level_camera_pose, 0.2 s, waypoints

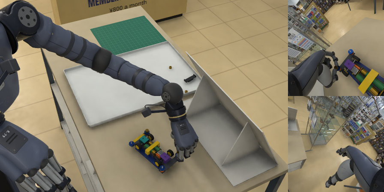R -190 542 341, 0 100 0, 90 0 -43, 96, tips 15 -12 123, 21 106 124, 4 106 125, -13 107 122, -28 104 102. L 122 964 696, 0 100 0, -40 0 91, 0, tips 11 -37 106, 24 -56 108, 6 -44 73, -10 -42 64, -22 -40 58. Base. Camera 1010, 0 70 71, 100 0 0
R452635335500600500590500457096t500500500i500500500m500500500r500500500l500500500 L530741424500600500460500591000t500500500i500500500m500500500r500500500l500500500 B500500500

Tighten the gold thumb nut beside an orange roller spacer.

R453635335 L531741424500600500460500591000t497501500i503499500m500500499r500500499 B501500500
